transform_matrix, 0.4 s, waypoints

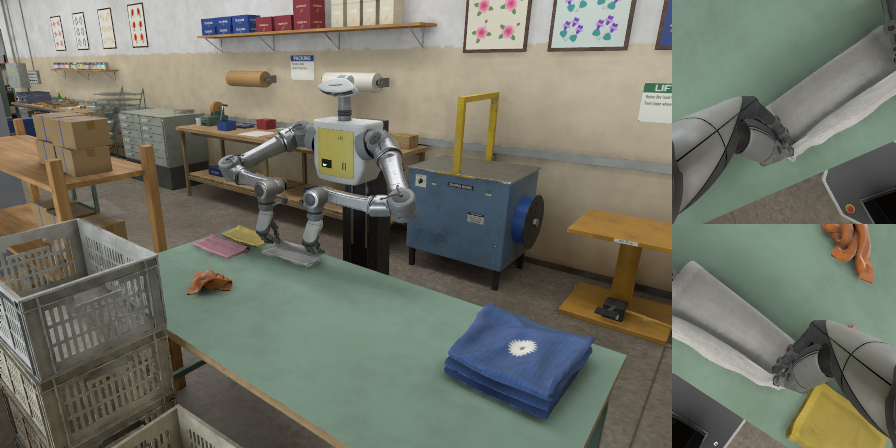R 471 -45 855, -57 -5 -82, 82 7 -57, 0, tips 17 40 135, 26 54 136, 5 54 135, -11 52 132. L 434 168 854, -57 -5 -82, -82 -7 57, 0, tips 18 -48 134, 24 -63 135, 6 -49 134, -11 -52 131. Base. Camera 1750 1410 1600, -71 -62 -33, -65 76 -1
right matrix: -0.093 0.817 -0.568 0.471 0.996 0.075 -0.054 -0.045 -0.002 -0.571 -0.821 0.855; gripper: 0.000; thumb: 0.017 0.040 0.135; index: 0.026 0.054 0.136; middle: 0.005 0.054 0.135; ring: -0.011 0.052 0.132
left matrix: 0.087 -0.817 -0.570 0.434 -0.996 -0.073 -0.047 0.168 -0.003 0.572 -0.820 0.854; gripper: 0.000; thumb: 0.018 -0.048 0.134; index: 0.024 -0.063 0.135; middle: 0.006 -0.049 0.134; ring: -0.011 -0.052 0.131
base: 0.000 0.000 0.000

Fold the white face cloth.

right matrix: -0.093 0.818 -0.568 0.481 0.996 0.076 -0.053 -0.045 0.000 -0.570 -0.821 0.838; thumb: 0.022 0.076 0.119; index: 0.020 0.034 0.126; middle: 0.006 0.044 0.130
left matrix: 0.088 -0.817 -0.570 0.441 -0.996 -0.074 -0.047 0.167 -0.003 0.572 -0.820 0.837; thumb: 0.021 -0.077 0.119; index: 0.022 -0.046 0.129; middle: 0.006 -0.042 0.130; ring: -0.011 -0.051 0.131
